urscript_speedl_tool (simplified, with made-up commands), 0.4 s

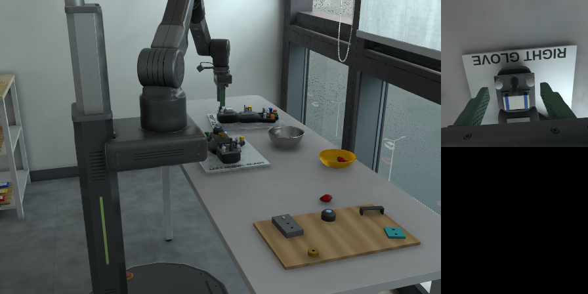R -1 532 1963, 0 100 0, -15 0 99, 72. Base. Camera 637, 0 35 94, 100 0 0

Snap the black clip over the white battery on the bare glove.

speedl(in_tool([-0.080, -0.196, -0.077, 0.00, 0.00, 0.26]), a=5)
rq_move(89)
set_base([0.000, 0.000, 0.000])
